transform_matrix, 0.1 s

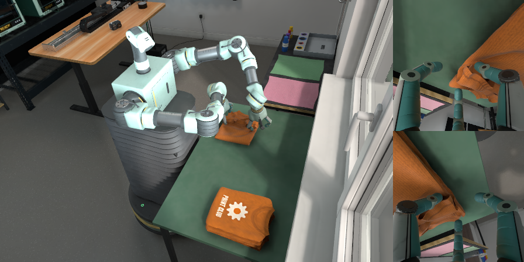R 345 190 47, 0 34 -94, -51 81 29, 71, tips 0 -43 146, 38 22 147, -38 22 146. L 537 190 46, -1 34 -94, -49 -82 -29, 70, tips 0 43 147, 37 -21 147, -37 -21 147. Base. Camera 787 -958 1094, -35 64 -68, 91 40 -9
right matrix: -0.859 -0.512 -0.001 0.345 -0.482 0.808 0.339 0.190 -0.173 0.291 -0.941 0.047; gripper: 0.071; thumb: 0.000 -0.043 0.146; index: 0.038 0.022 0.147; middle: -0.038 0.022 0.146
left matrix: 0.871 -0.491 -0.007 0.537 -0.460 -0.820 0.341 0.190 -0.173 -0.294 -0.940 0.046; gripper: 0.070; thumb: 0.000 0.043 0.147; index: 0.037 -0.021 0.147; middle: -0.037 -0.021 0.147
base: 0.000 0.000 0.000

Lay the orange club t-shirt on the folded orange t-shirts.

right matrix: -0.859 -0.512 0.000 0.345 -0.481 0.808 0.340 0.204 -0.173 0.292 -0.941 0.050; thumb: 0.000 -0.044 0.146; index: 0.038 0.022 0.146
left matrix: 0.871 -0.491 -0.006 0.537 -0.460 -0.820 0.341 0.204 -0.173 -0.294 -0.940 0.050; index: 0.038 -0.022 0.147; middle: -0.038 -0.022 0.147
